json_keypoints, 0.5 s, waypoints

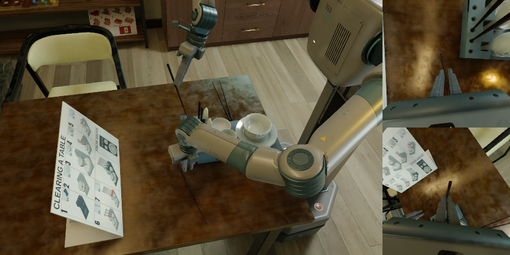R 620 -135 261, 39 11 -91, -60 -72 -34, 5. L 651 131 78, -1 -14 -99, -99 -13 3, 14. Base. Camera 809 712 1039, -18 -61 -77, -97 26 2
{"right": {"points": [573.5, -148.0, 370.7, 627.9, -125.7, 265.3, 613.0, -143.6, 256.8]}, "left": {"points": [652.3, 147.1, 197.2, 634.8, 128.4, 78.7, 668.0, 132.6, 77.9]}, "base": [0.0, 0.0, 0.000]}

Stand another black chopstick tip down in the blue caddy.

{"right": {"points": [512.8, -66.9, 384.9, 584.9, -59.9, 288.7, 579.1, -79.0, 285.2]}, "left": {"points": [664.7, 126.7, 169.2, 646.3, 134.2, 49.7, 679.4, 139.6, 49.7]}, "base": [0.1, 0.1, 0.000]}
